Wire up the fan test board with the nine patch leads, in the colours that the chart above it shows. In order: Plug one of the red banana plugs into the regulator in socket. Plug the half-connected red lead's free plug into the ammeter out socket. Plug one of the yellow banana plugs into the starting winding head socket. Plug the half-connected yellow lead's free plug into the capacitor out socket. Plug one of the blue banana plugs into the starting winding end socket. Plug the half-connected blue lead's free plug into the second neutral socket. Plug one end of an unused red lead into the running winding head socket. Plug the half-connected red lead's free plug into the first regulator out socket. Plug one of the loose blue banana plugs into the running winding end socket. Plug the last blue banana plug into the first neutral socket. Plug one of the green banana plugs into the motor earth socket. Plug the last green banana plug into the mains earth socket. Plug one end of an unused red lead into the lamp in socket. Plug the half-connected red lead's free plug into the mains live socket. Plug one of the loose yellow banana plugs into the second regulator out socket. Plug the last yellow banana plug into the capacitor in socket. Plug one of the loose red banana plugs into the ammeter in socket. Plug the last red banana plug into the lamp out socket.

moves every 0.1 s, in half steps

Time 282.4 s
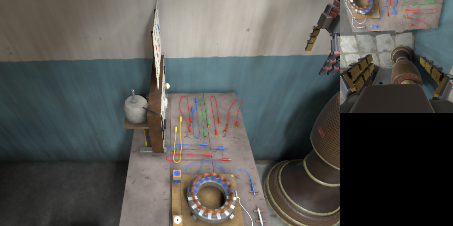C547 R619617412501600500503500600132e722541432

R503496503
R503502503
R503516501e493518499
R503534501e493536499
R503546503e493546499
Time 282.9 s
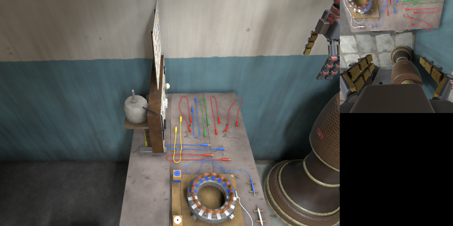C547 R619623412501600500503500600132e722544432

R502546504e493544499
R503540503e495542498
R503530503e496542500
R503514503e496532500
hold
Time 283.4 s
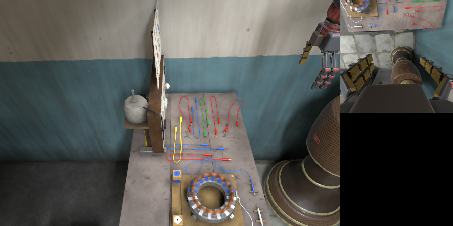C547 R619631412501600500503500600132e722555432

hold
hold
hold
hold
B503500500
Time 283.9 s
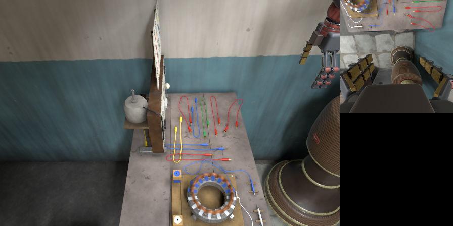C547 R619631412501600500503500600132e722555432

B509499500
B516499500
B522498500
B528498500
B534498500
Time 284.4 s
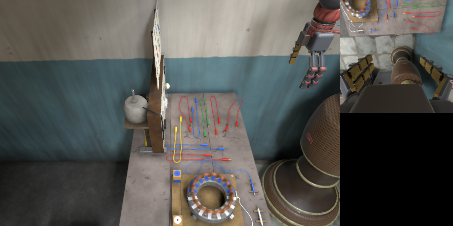C547 R608631413501600500503500600132e712555433

B538497500
B541497500
B542497500
B542497500
B541497500
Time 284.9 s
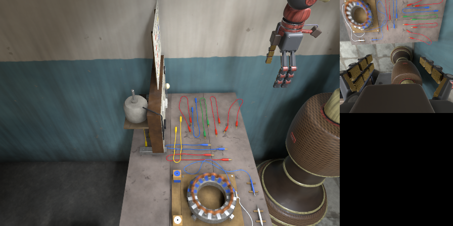C547 R586631415501600500503500600132e691555435

B538497500
B534498500
B530498500
B524498500
B517499500
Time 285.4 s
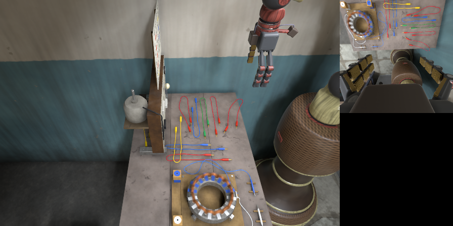C547 R571631416501600500503500600132e675555436

B510500500
hold
hold
hold
hold
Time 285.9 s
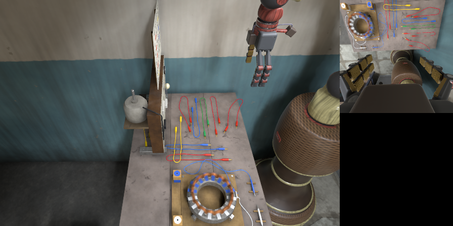C547 R569631416501600500503500600132e672555437

hold
hold
hold
hold
R492518507501488502460
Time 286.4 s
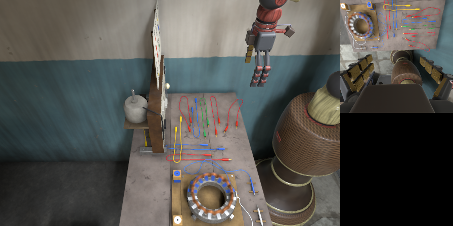C547 R569631416501600500502500600132e672555436

R474544517500472504460
R456576529500454504460
R443596540499440507500
R437606547499432507460
R438606549497432510460
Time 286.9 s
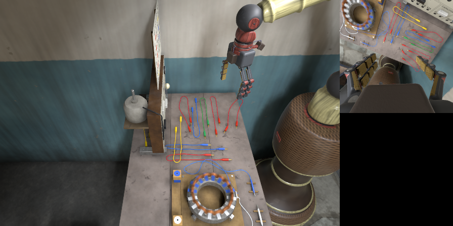C547 R555655425497600498453501588111e660558436

R440606548496432510460
R440606548495432509460
R437606547497432508460
R433606549495432509460
R435608548494430507460
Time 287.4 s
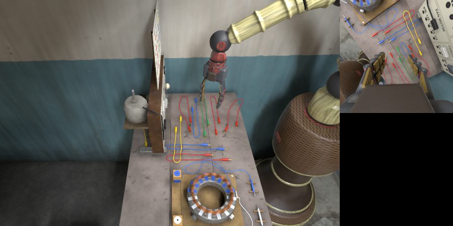C547 R537684437496599489410501544065e638567440

R434606551493430505460
R434606551493432505462
R433606549493436505500
R442604543494446502500
R454602536496460502500
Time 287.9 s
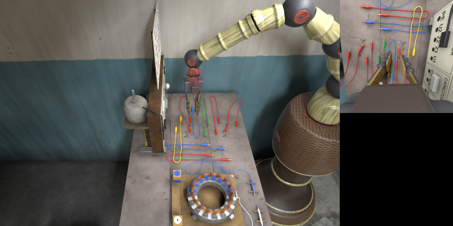C547 R520713449503598481401501488023e610587449

R474598521497478503500
R492592507
R502570499
R502546499
R502522499
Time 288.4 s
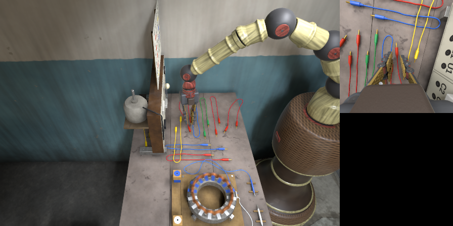C547 R518733451503598481402500482023e599600452

hold
hold
hold
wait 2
R503494501
hold
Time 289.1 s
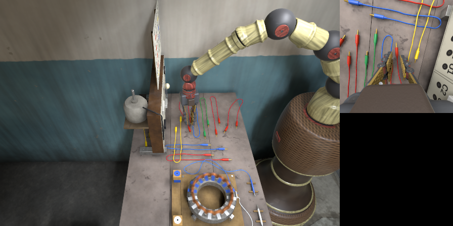C547 R518733451503598481402500482023e599600452

R503494501
hold
hold
R501502497
R502512495500498500500
R503522490
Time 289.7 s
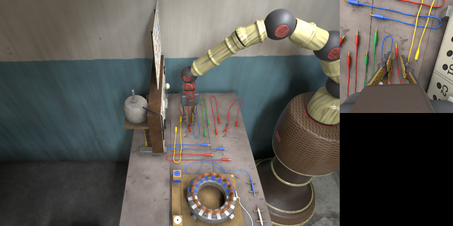C547 R518734450503598481402500482023e598601451

R501528487502498499500
R500530489
R500528496
R500518500
R503510501
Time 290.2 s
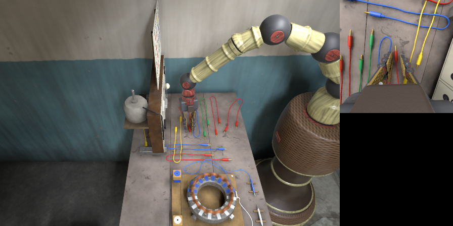C547 R517741448504598482402500481023e595605450

R503510501
hold
hold
R502504499
R499500498
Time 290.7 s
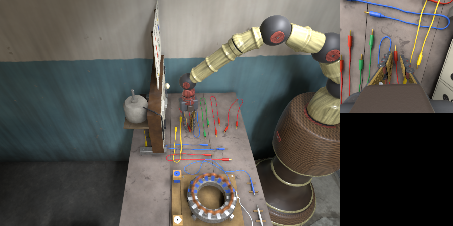C547 R517741448504598482402501481023e595606450

R498504496
R497510497
R497514499
R498516501
R498518501
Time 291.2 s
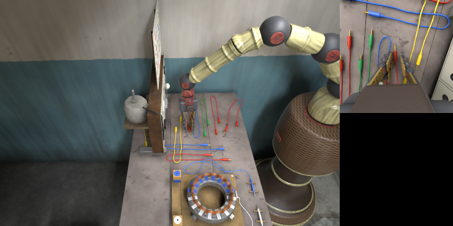C547 R517742448505598483402501481024e594607450

hold
hold
R499508503
R498502505
R498500505
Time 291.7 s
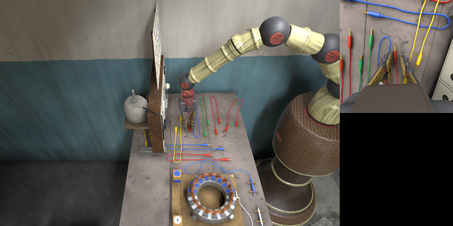C547 R517741448506598482402502482024e594607450

hold
hold
R502500504497498503477
hold
R501498502
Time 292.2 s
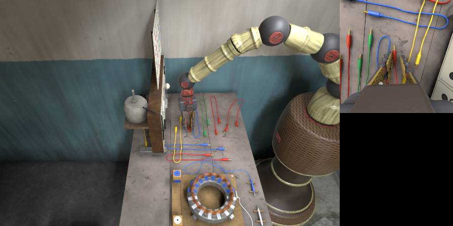C547 R516741449504598481402501481023e594607451

R503498501501500502500
hold
hold
hold
R503496501
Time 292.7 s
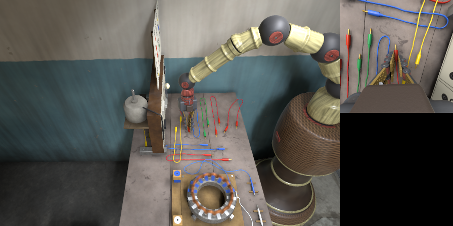C547 R516742449504598481402500481010e595606451

hold
hold
hold
hold
R503480501
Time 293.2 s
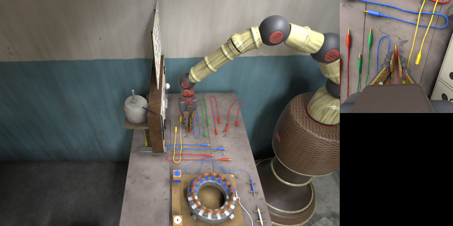C547 R516742449504598481402500481009e595606451

R502460506500504500500
R502440527500526500500
R501434551498548501500
R499446572498564501500
R498468585498572501500
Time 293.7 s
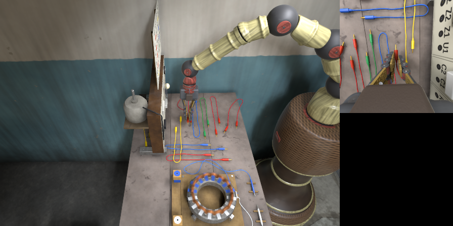C547 R516730456498598481400499505009e602597455

R495484593500576500500
R492486596500576500500
R492488598502576499500
R494488602502576499500
R495488599502576499500
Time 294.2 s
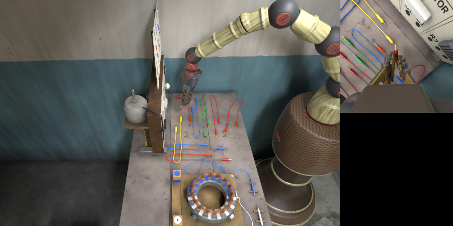C547 R514726484486598487432500574009e605596466

R496488592500576500500
R502486579503576501500
R504488568503572501500
R484496552501560502500
R460506536500544500500
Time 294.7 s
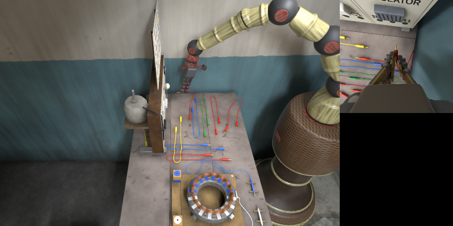C547 R512724505481598498491500600009e606597472

R453512517502524499500
R458508504
R473498498501502502500
R488492496
hold
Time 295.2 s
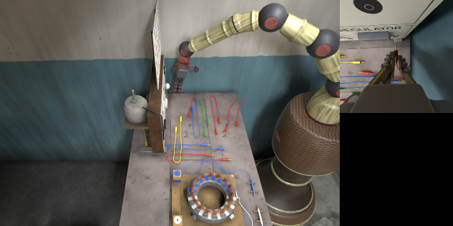C547 R503726508481598501503500600009e600604473

hold
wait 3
R501496497
hold
hold
R497498497
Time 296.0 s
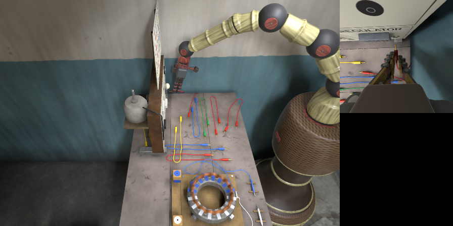C547 R502726508481598501503500600009e600604473

R490498496
R481498497500502500500
R476496499
R480498498
R484496498
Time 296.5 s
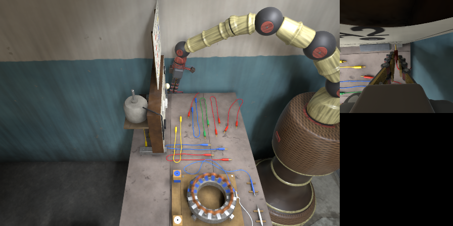C547 R498726508482598501504500600009e597608473

hold
hold
R501494497
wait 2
R495494498
R488494498
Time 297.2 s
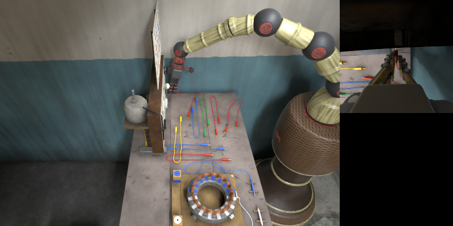C547 R496727508482598501504500600009e596609473

R482492499500500504500
R478492500501500508500
R481490501501498519500
R481488501501500530500
R484488502501500523500
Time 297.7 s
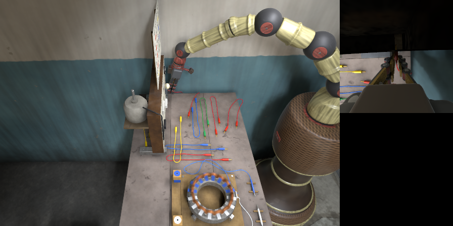C547 R493727508473596500503501600010e598608473

hold
hold
R494492500502500504513
R502494499501500502500
R504494498
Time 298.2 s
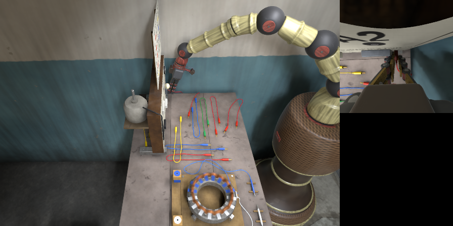C547 R493727508471596500503501600009e598607473

hold
hold
hold
R504496494500500500500
hold
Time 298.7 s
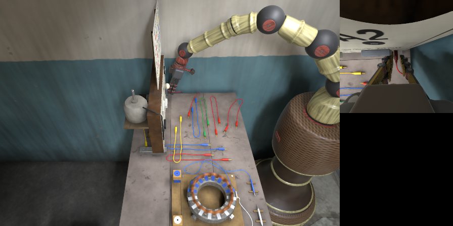C547 R493727508470595500503501600022e599606473

R504496498
hold
hold
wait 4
R504496498
hold
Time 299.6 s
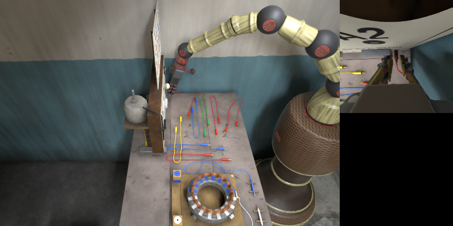C547 R493727508470595500503501600022e599606473

hold
hold
R514482497
R527470493500494500500
R545468473501468497500
R557480453502444495500
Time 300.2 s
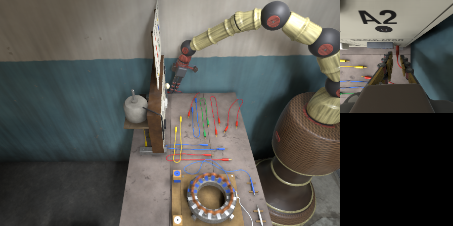C547 R499723506471596498493500600022e603601472

R552498442501428493500
R546510438503422492500
R542514438503422492500
R540508438504422494500
R543504441505420496500
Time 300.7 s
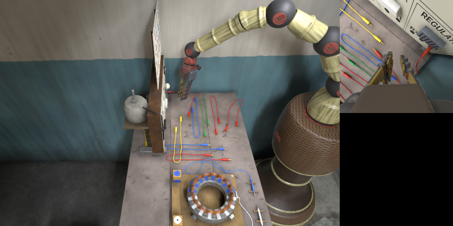C547 R510724492481597485437500577022e605598469

R544506443505422496500
R539524447505428496500
R533548454505438496500
R521554472504462498500
R507542491
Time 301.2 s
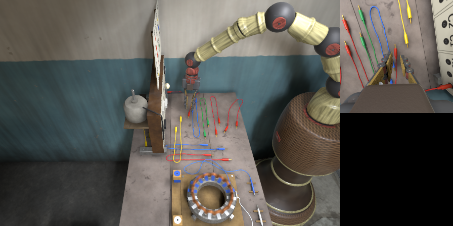C547 R520732479496598482403500524023e603601465

R502520499
hold
R502496499500500500500
hold
hold
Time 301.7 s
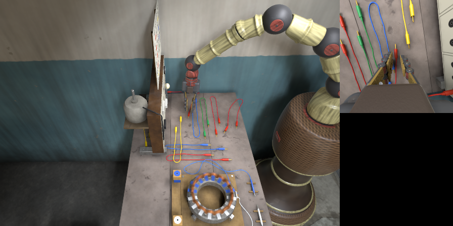C547 R520737478496598482402500522023e601602465

R499498492
R497500482
R494502470500498500500
R492504464
R494512470500498500500
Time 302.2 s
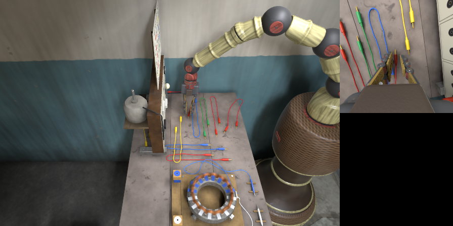C547 R518738473497598482402500521022e600603463

R497520482
R503518501
R505510517
R507502527
R510502530
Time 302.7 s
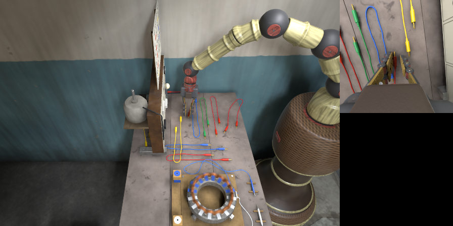C547 R518741474497598482402500520022e599606464

R508502525
R506502519
hold
hold
hold
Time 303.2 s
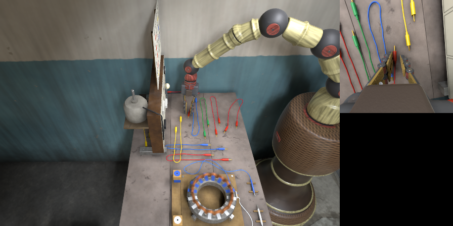C547 R519741477497598481402501520022e599606466

R508502503
R512502504
R510502504
hold
hold
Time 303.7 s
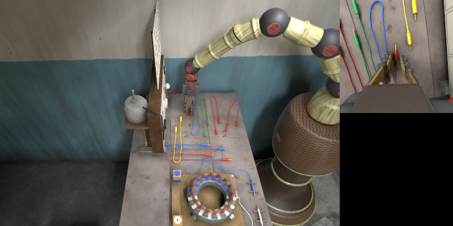C547 R520742478497598481402500520022e599606466

hold
R504500500501498502478
R504498500
R504498500500500500500
hold
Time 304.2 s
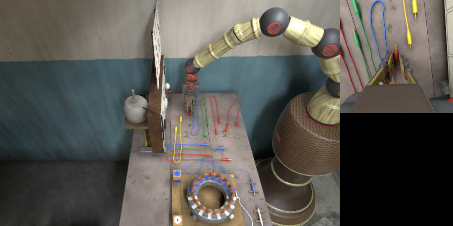C547 R520741478496598482402500520018e600605466

hold
hold
hold
hold
R502480499
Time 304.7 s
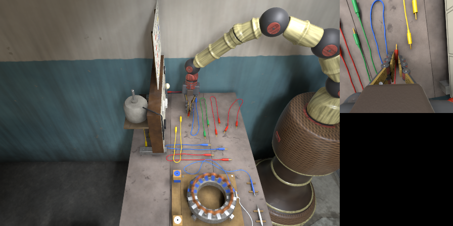C547 R520742478497598482402500520009e600605466

R503458501500504500500
R498428512500518500500
R495410526498536501500
R489406541498554501500
R486416551500566500500
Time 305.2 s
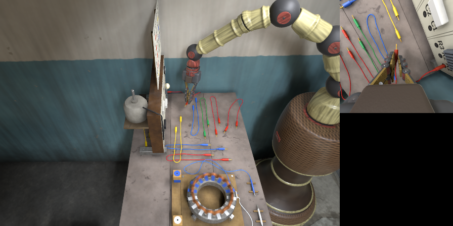C547 R518722485490598483413500549009e607596466

R484420552500572500500
R485420549500572500500
R488416546500572500500
R491416542500572500500
R491414541500572500500
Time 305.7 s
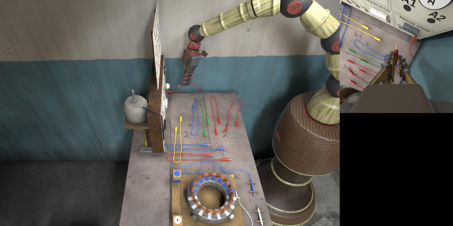C547 R514701498482598493462500593009e614587467

R487420538500570500500
R467446531500554500500
R449476519500536500500
R445498509500518500500
R458502502
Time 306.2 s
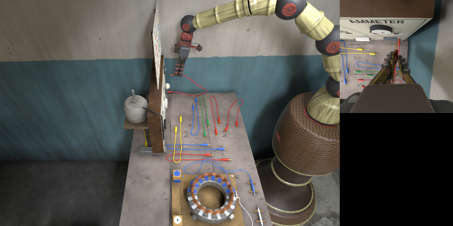C547 R503693505482598499498501600009e610589468

R475496497
R490494496
hold
hold
hold
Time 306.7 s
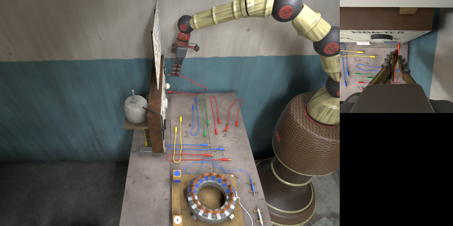C547 R501692504481598499497500600009e608591468

hold
hold
hold
hold
hold
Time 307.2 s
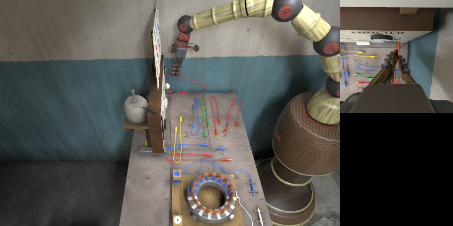C547 R500692504481598499497500600009e608592468

R501496497
R497494497502500499500
R490494497501500497500
R488494498
R488496498
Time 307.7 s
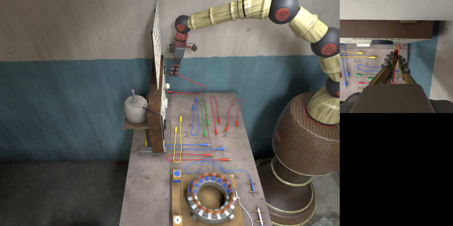C547 R498692504482598499497500600009e606594468

R488496498
R488496498
hold
hold
hold
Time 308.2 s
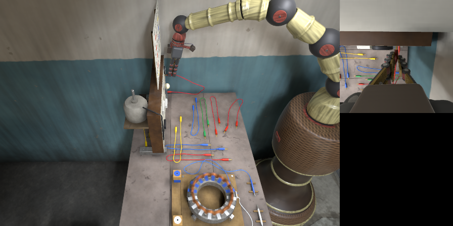C547 R496692504482598499497500600009e604595469

hold
R495494498
R488494498
R480494499502500504500
R478492500500500506500
R481490501501502513500
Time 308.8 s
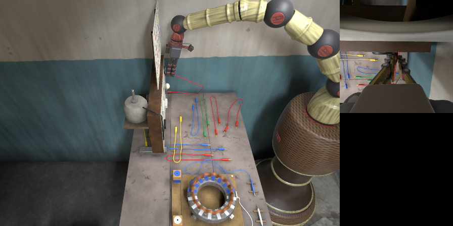C547 R494692504482598499497500600009e602598469

R479488502501502519500
R484488502500500517500
R484488502501500513500
hold
R484488502
